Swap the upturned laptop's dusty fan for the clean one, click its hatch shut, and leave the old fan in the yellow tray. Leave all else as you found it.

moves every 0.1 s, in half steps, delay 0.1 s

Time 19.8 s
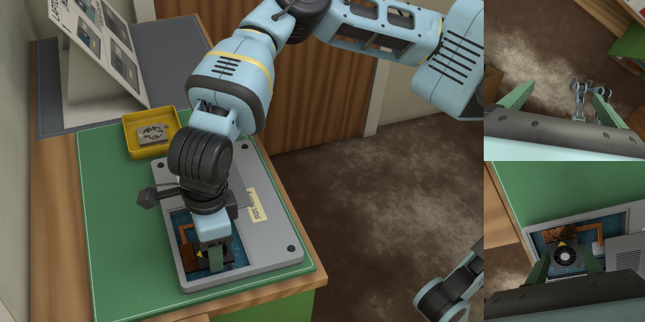C545 R481675372499600500470500595055e518598438 L629634280500600501441500581110e705581270

hold
hold
R501486501
R501462501
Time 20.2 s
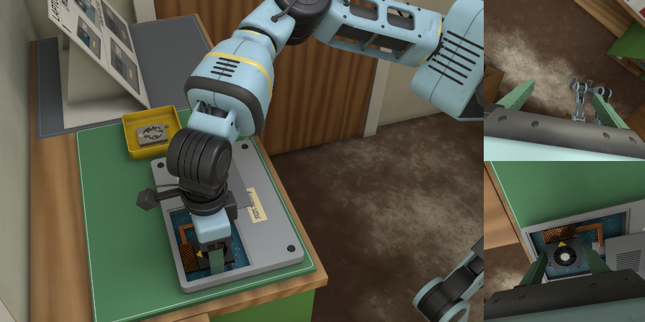C545 R481675372500600500470500595067e517599437 L629634280500600501441500581110e705581270

R498452521500500500491
R497460559
R496476590500500500488
R493490606
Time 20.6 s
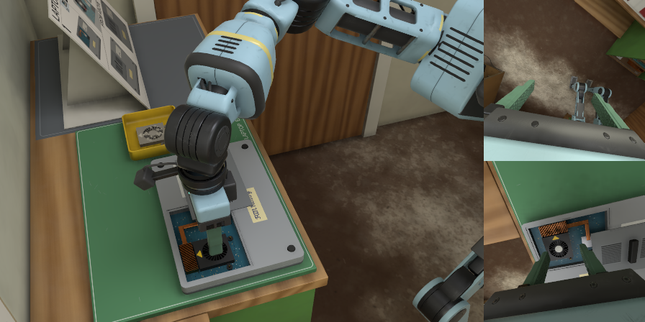C545 R481667378500600500470500595058e519595444 L629634280500600501441500581110e705581270

R495498607500500500490
R496500603e522524593
R496498588500500500496
R495498566
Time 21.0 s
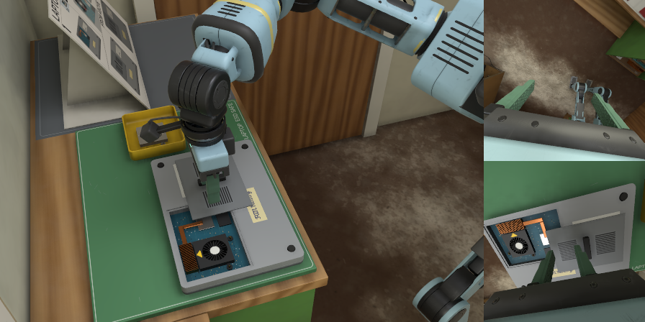C545 R480666401500600500470500595038e523598465 L629634280500600501441499581110e705581270

R498500540
R499500514
hold
hold
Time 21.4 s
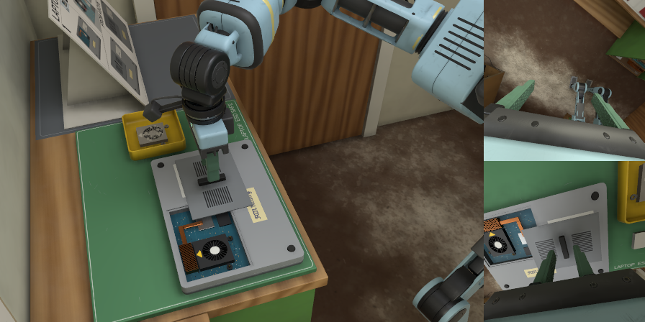C545 R479665411500600500470500595034e526601472 L629634280500600501441500581110e705581270

hold
R500516500
R500528497
R500530497
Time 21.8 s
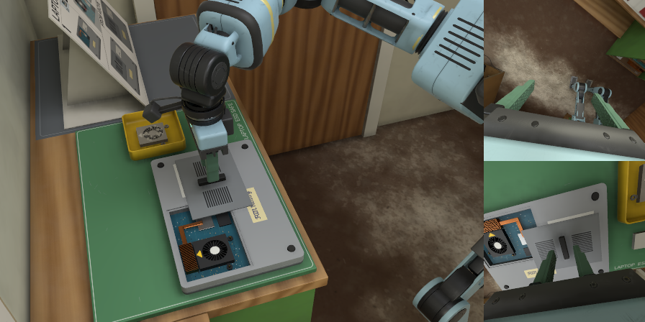C545 R479667411500600500470500595034e526601472 L629634280500600501441500581110e705581270

R499524499
R500514500
hold
hold
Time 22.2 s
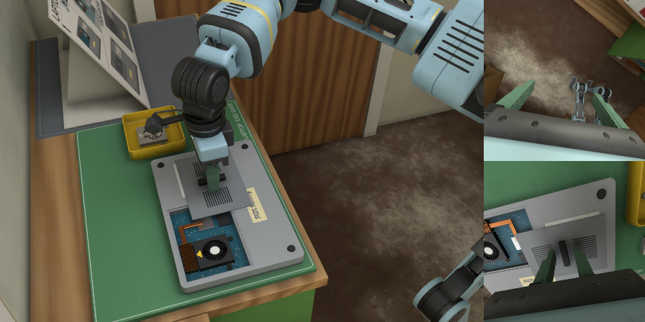C545 R479672411500600500470500595034e525602471 L629634280500600501441500581110e705581270

R500500500500500500466
hold
hold
hold
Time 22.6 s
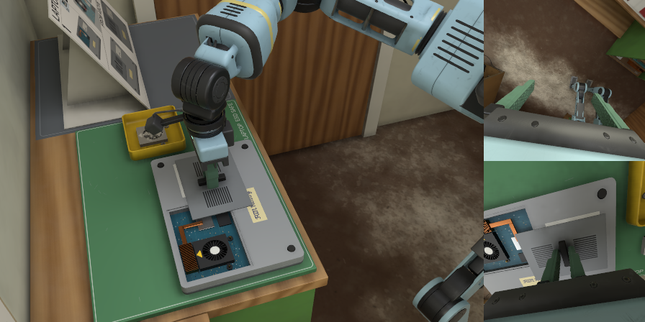C545 R479672411500600500470500595012e525602471 L629634280500600501441500581110e705581270

hold
hold
R499484487
R500472467
R500478435
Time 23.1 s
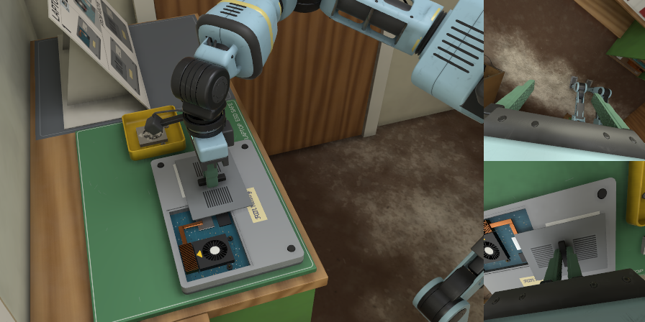C545 R479671410500600500470500595011e525601471 L629634280500600500441500581110e705581270

R500496408
R498504394
R498504399
R500502422
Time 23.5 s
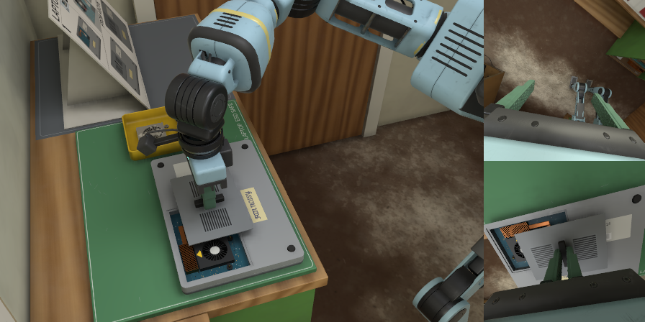C545 R479668392500600501470499595011e520597455 L629634280500600500441500581110e705581270

R501502448
R500502473
hold
hold
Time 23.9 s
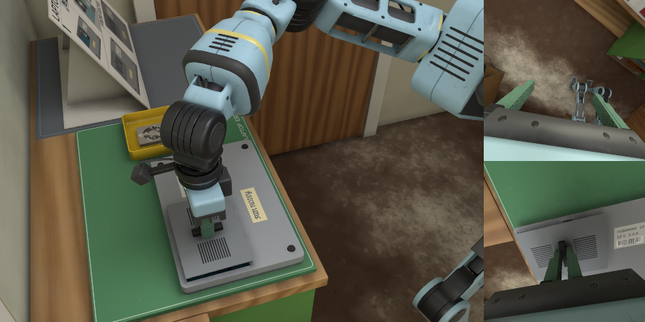C545 R479669379500600500470500595011e519596443 L629634280500600500441500581110e705581270

hold
hold
R500508500500502500500
R500518500
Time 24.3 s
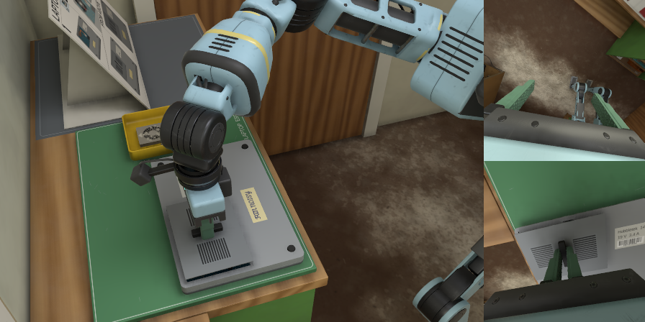C545 R479669379500600500470500595011e519596443 L629634280500600501441500581110e705581270

R500520500
R500516500
R500516500
R500520500
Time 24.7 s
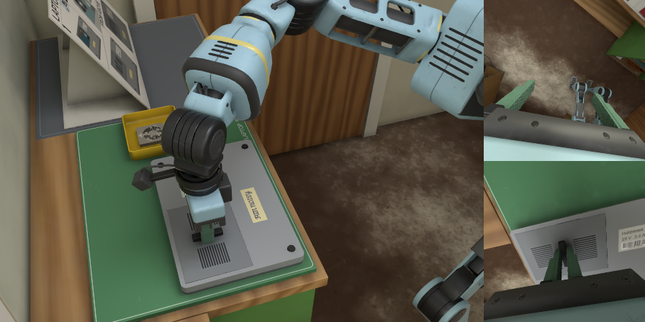C545 R479672379500600500471500596011e518597443 L629634280500600500441500581110e705581270

R500520500
hold
R500512500
R500504500
R500498500
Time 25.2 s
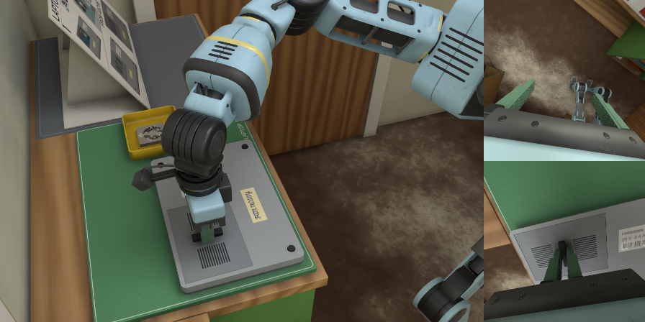C545 R479672379499600500471500596011e518598443 L629634280500600501441500581110e705581270

R500492497
hold
R500490497
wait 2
R500492497499500499519
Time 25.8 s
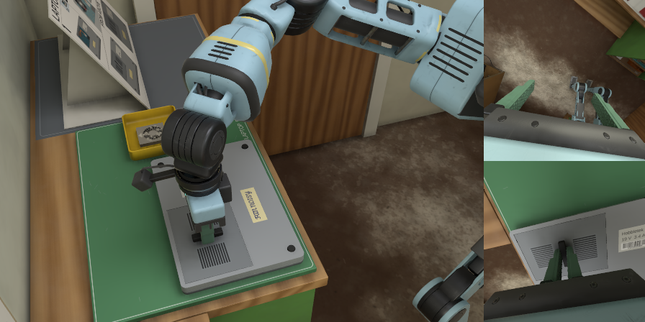C545 R479672379500600500471500596011e518597443 L629634280500600501441500581110e705581270

hold
R501498501
hold
R500490503500500500511
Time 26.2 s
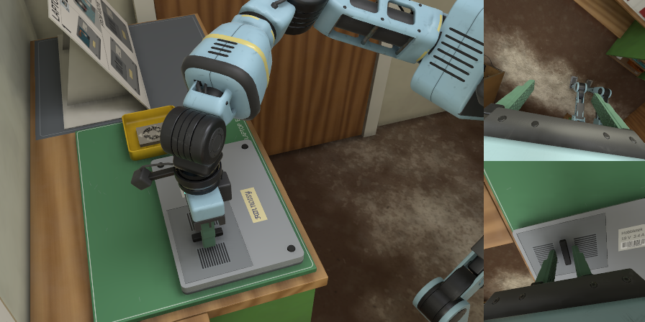C545 R479671379500600500471500596030e518597443 L629634280500600500441500581110e705581270

R501470501
R508452503500500500520
R520442507e509480516
R532438511500500500527e512478525
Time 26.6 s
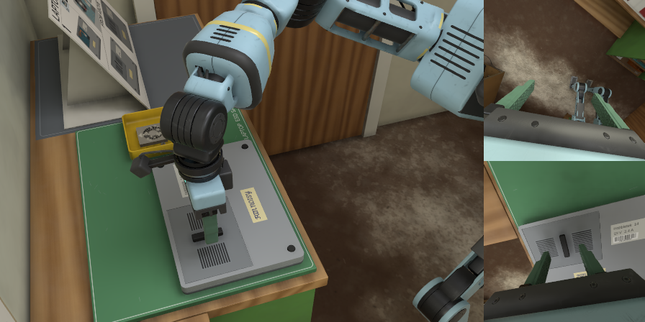C545 R480664379500600499471500596061e519595444 L629634280500600501441500581110e705581270

R539438513e516474529
R542438513501500499527e517474528
R540442512
R535452512500500500514
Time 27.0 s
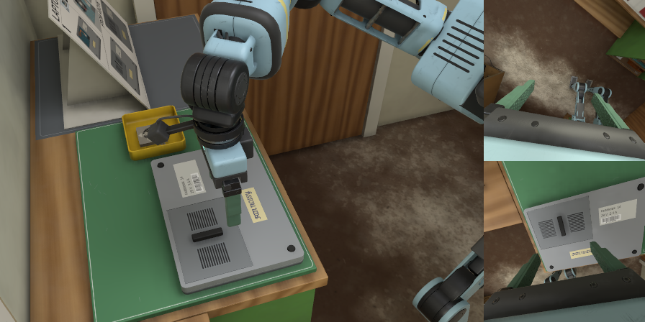C545 R488650382500600500471500596102e523589451 L629634280500600501441500581110e705581270

R525464510
R515478505
hold
hold
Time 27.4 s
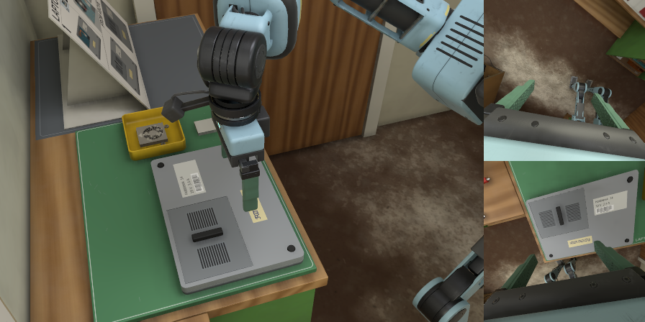C545 R493643383500600499471501596109e525586454 L629634280500600501441500581110e705581270

hold
hold
hold
hold
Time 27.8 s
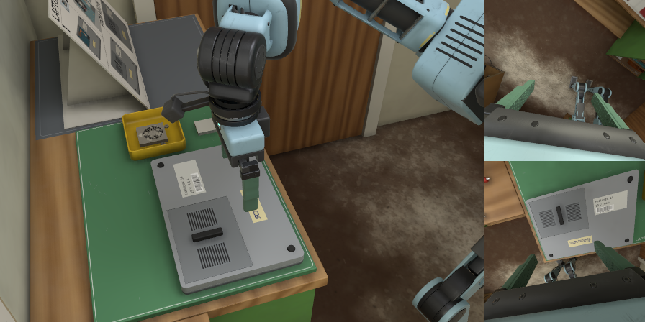C545 R493643383500600499471501596109e525586454 L629634280500600501441500581110e705581270

hold
hold
hold
hold
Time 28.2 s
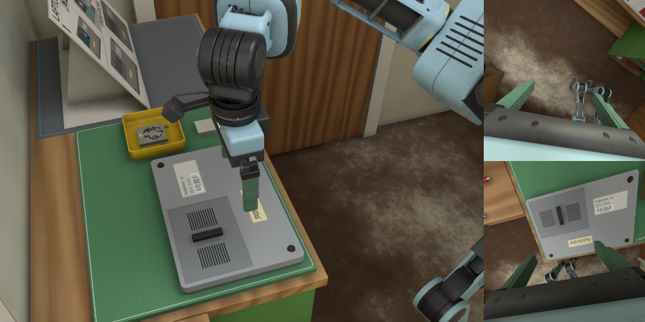C545 R493643383500600499471501596109e525586454 L629634280500600501441500581110e705581270

done
